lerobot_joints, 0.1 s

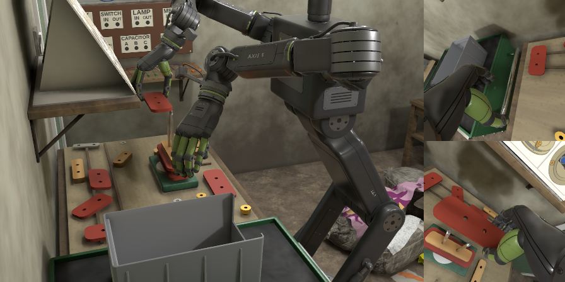R joints 115 30 -102 111 73 -73 83, 489 -50 238, 0 5 -100, 100 5 1, 49, tips 17 17 124, 20 81 125, 4 81 125, -12 78 122, -28 87 109. L joints 123 54 -123 119 68 -85 104, 472 291 185, -1 0 -100, -76 -65 1, 78, tips 15 0 124, 21 -93 125, 4 -93 125, -12 -94 121, -27 -94 107. Torso joints 466. Base. Camera 701 1181 630, -27 -88 -40, -95 30 -1
{"right_j1.pos": 115.0, "right_j2.pos": 30.0, "right_j3.pos": -102.1, "right_j4.pos": 111.0, "right_j5.pos": 73.3, "right_j6.pos": -73.3, "right_j7.pos": 83.4, "right_grip.pos": 51, "right_thumb_x.pos": 16.5, "right_thumb_y.pos": 16.7, "right_thumb_z.pos": 124.2, "right_index_x.pos": 20.4, "right_index_y.pos": 81.1, "right_index_z.pos": 125.4, "right_middle_x.pos": 4.2, "right_middle_y.pos": 80.9, "right_middle_z.pos": 125.0, "right_ring_x.pos": -12.4, "right_ring_y.pos": 78.2, "right_ring_z.pos": 121.6, "right_little_x.pos": -27.9, "right_little_y.pos": 86.8, "right_little_z.pos": 109.1, "left_j1.pos": 123.0, "left_j2.pos": 54.4, "left_j3.pos": -122.5, "left_j4.pos": 119.4, "left_j5.pos": 67.6, "left_j6.pos": -84.5, "left_j7.pos": 104.3, "left_grip.pos": 81, "left_thumb_x.pos": 15.3, "left_thumb_y.pos": -0.2, "left_thumb_z.pos": 124.0, "left_index_x.pos": 20.7, "left_index_y.pos": -93.5, "left_index_z.pos": 125.3, "left_middle_x.pos": 4.2, "left_middle_y.pos": -93.2, "left_middle_z.pos": 125.2, "left_ring_x.pos": -12.4, "left_ring_y.pos": -93.7, "left_ring_z.pos": 121.3, "left_little_x.pos": -27.2, "left_little_y.pos": -94.4, "left_little_z.pos": 107.3, "t1.pos": 465.6, "forward.pos": 0.0, "left.pos": 0.0, "turn_left.pos": 0.0}

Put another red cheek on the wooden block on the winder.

{"right_j1.pos": 115.1, "right_j2.pos": 30.0, "right_j3.pos": -101.9, "right_j4.pos": 111.9, "right_j5.pos": 73.3, "right_j6.pos": -73.6, "right_j7.pos": 84.2, "right_grip.pos": 36, "right_thumb_x.pos": 19.3, "right_thumb_y.pos": 60.8, "right_thumb_z.pos": 107.9, "right_index_x.pos": 20.1, "right_index_y.pos": 54.7, "right_index_z.pos": 119.5, "right_middle_x.pos": 4.8, "right_middle_y.pos": 67.0, "right_middle_z.pos": 121.2, "right_ring_x.pos": -12.5, "right_ring_y.pos": 72.4, "right_ring_z.pos": 121.1, "right_little_x.pos": -27.9, "right_little_y.pos": 86.7, "right_little_z.pos": 109.1, "left_j1.pos": 123.0, "left_j2.pos": 54.4, "left_j3.pos": -122.6, "left_j4.pos": 119.4, "left_j5.pos": 67.6, "left_j6.pos": -84.5, "left_j7.pos": 104.3, "left_grip.pos": 82, "left_thumb_x.pos": 15.5, "left_thumb_y.pos": 0.3, "left_thumb_z.pos": 123.8, "left_index_x.pos": 20.5, "left_index_y.pos": -93.5, "left_index_z.pos": 125.4, "left_middle_x.pos": 3.8, "left_middle_y.pos": -92.9, "left_middle_z.pos": 125.1, "left_ring_x.pos": -12.3, "left_ring_y.pos": -93.8, "left_ring_z.pos": 121.2, "left_little_x.pos": -27.0, "left_little_y.pos": -94.7, "left_little_z.pos": 107.2, "t1.pos": 465.6, "forward.pos": 0.1, "left.pos": -0.1, "turn_left.pos": 0.0}
